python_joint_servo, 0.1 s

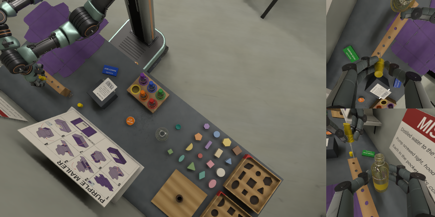R joints 30 -6 77 39 -70 18, 693 -43 220, 52 66 -54, 85 -44 29, 30, tips 0 -24 145, 12 23 146, -12 23 146. L joints 58 -14 50 -4 -107 42, 658 89 234, 0 -7 -100, -86 -51 3, 12, tips 0 15 145, 12 -13 146, -12 -16 146. Torso joints 843. Base. Camera 554 746 1303, -13 -10 -99, -63 78 0
right.servo_j([0.530, -0.097, 1.347, 0.677, -1.215, 0.317])
right.gripper.move(0.030)
right.move_thumb(0.000, -0.024, 0.145)
right.move_index(0.012, 0.023, 0.146)
right.move_middle(-0.012, 0.023, 0.146)
left.servo_j([1.004, -0.243, 0.870, -0.062, -1.866, 0.726])
left.gripper.move(0.012)
left.move_thumb(0.000, 0.015, 0.145)
left.move_index(0.012, -0.013, 0.146)
left.move_middle(-0.012, -0.016, 0.146)
torso.move(0.843)
base.move(0.000, 0.000, 0.000)

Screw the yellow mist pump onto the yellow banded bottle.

right.servo_j([0.533, -0.100, 1.345, 0.674, -1.207, 0.318])
right.gripper.move(0.016)
right.move_thumb(0.000, 0.003, 0.133)
right.move_index(0.012, -0.001, 0.136)
right.move_middle(-0.012, -0.003, 0.135)
left.servo_j([1.044, -0.230, 0.883, 0.031, -1.891, 0.888])
left.gripper.move(0.000)
left.move_thumb(0.000, -0.005, 0.135)
left.move_index(0.012, 0.002, 0.139)
left.move_middle(-0.012, 0.000, 0.139)
